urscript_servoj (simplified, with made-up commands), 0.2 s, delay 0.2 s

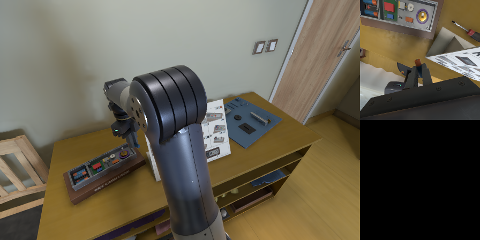R joints -1 28 79 0 79 -31, 493 8 240, -10 -1 -99, 54 -84 -4, 13. Torso joints 478. Base. Camera 12 109 734, 64 -43 -64, -55 -83 0
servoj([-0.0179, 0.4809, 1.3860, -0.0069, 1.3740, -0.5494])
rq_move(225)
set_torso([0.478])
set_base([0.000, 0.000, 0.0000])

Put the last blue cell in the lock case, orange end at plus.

servoj([-0.0189, 0.4808, 1.3860, -0.0066, 1.3742, -0.5483])
rq_move(239)
set_base([0.001, 0.008, 0.0000])
